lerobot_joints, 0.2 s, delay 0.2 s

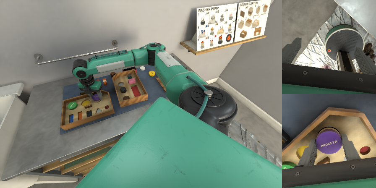R joints 77 42 -84 102 80 -90 118, 568 -197 55, 0 0 -100, -85 -53 0, 50. L joints 101 62 -69 116 110 -115 60, 447 306 345, 0 0 -100, 0 -100 0, 110. Torso joints 574. Base. Head -50 50. Camera 91 -69 566, 42 -48 -77, -76 -64 -1
{"right_j1.pos": 76.9, "right_j2.pos": 41.7, "right_j3.pos": -84.2, "right_j4.pos": 102.5, "right_j5.pos": 80.0, "right_j6.pos": -89.7, "right_j7.pos": 118.3, "right_grip.pos": 45, "left_j1.pos": 101.3, "left_j2.pos": 61.7, "left_j3.pos": -68.9, "left_j4.pos": 115.9, "left_j5.pos": 110.2, "left_j6.pos": -114.7, "left_j7.pos": 59.9, "left_grip.pos": 100, "t1.pos": 574.5, "forward.pos": 0.0, "left.pos": 0.0, "turn_left.pos": 0.0, "pan.pos": -49.9, "tilt.pos": 50.1}

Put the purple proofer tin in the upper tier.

{"right_j1.pos": 76.0, "right_j2.pos": 41.7, "right_j3.pos": -84.6, "right_j4.pos": 102.3, "right_j5.pos": 79.0, "right_j6.pos": -88.9, "right_j7.pos": 118.2, "right_grip.pos": 35, "left_j1.pos": 101.3, "left_j2.pos": 61.7, "left_j3.pos": -68.9, "left_j4.pos": 115.9, "left_j5.pos": 110.2, "left_j6.pos": -114.7, "left_j7.pos": 59.9, "left_grip.pos": 100, "t1.pos": 574.5, "forward.pos": 0.0, "left.pos": -0.1, "turn_left.pos": 0.0, "pan.pos": -49.8, "tilt.pos": 50.1}
